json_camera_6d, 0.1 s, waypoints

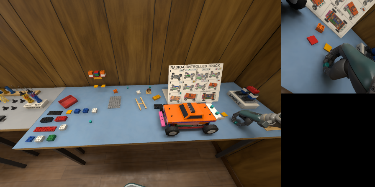R 630 191 616, -1 71 70, -16 -69 70, 8, tips 15 36 123, 24 59 125, 7 59 125, -10 40 63, -21 39 57. Base. Camera 1395, 0 -74 -67
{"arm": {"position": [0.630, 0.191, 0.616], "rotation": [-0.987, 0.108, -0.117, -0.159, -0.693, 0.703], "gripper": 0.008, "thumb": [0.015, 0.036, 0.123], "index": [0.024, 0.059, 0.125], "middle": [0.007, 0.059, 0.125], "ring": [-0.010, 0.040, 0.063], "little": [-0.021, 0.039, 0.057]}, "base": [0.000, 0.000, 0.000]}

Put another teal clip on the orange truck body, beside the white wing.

{"arm": {"position": [0.630, 0.170, 0.597], "rotation": [-0.987, 0.108, -0.116, -0.159, -0.694, 0.702], "gripper": 0.000, "thumb": [0.016, 0.045, 0.121], "index": [0.023, 0.054, 0.123], "middle": [0.006, 0.054, 0.123], "ring": [-0.010, 0.040, 0.058], "little": [-0.021, 0.040, 0.053]}, "base": [0.000, 0.000, 0.000]}
